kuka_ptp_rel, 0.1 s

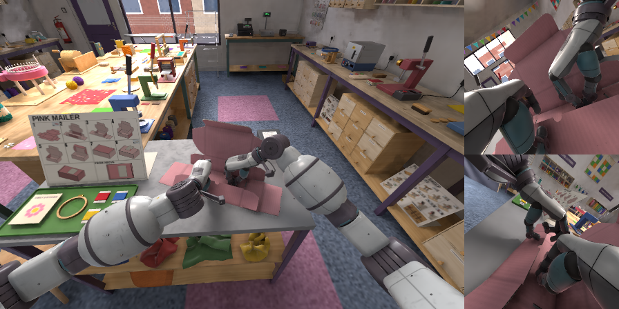R joints 57 28 -38 101 68 -74 -32, 666 -7 22, 1 11 -99, 25 96 11, 0, tips 20 56 151, 29 65 155, 7 61 153. L joints 52 42 -55 125 -6 -74 66, 664 105 44, 42 -1 -91, -91 1 -42, 17, tips 23 -32 134, 26 -83 135, 9 -54 93. Torso joints 483. Base. Head 0 42. Camera 191 1 605, 75 0 -67, 0 -100 0

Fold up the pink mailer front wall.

R: PTP_REL {A1 -0.01, A2 -0.02, A3 -0.03, A4 0.05, A5 -0.08, A6 0.01, A7 0.06}
R: GRIP(0.6)
L: PTP_REL {A1 -0.01, A2 -0.02, A3 0.00, A4 -0.06, A5 -0.05, A6 0.07, A7 0.03}
L: GRIP(14.9)
